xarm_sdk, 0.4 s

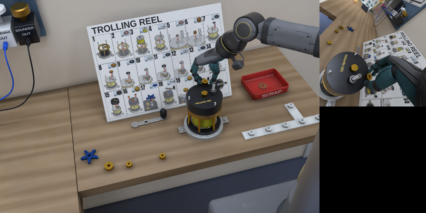R 534 74 965, 0 -1 -100, 54 84 -1, 22, tips 12 22 104, 20 56 105, 5 57 105. Base. Camera -220 350 1658, 70 -13 -70, -23 -97 -6
arm.set_servo_cartesian([534.0, 74.0, 965.3, -179.4, 0.5, 147.5])
arm.set_gripper_position(233)
arm.move_thumb(12.3, 21.7, 104.4)
arm.move_index(20.0, 56.2, 105.1)
arm.move_middle(4.9, 56.5, 105.0)
base.move(0.0, 0.0, 0.0)

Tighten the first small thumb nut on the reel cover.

arm.set_servo_cartesian([534.0, 74.0, 963.8, -179.8, 0.1, 207.3])
arm.set_gripper_position(149)
arm.move_thumb(12.3, 26.7, 104.4)
arm.move_index(20.0, 52.2, 105.1)
arm.move_middle(5.8, 52.5, 105.0)
base.move(0.0, -0.1, 0.0)
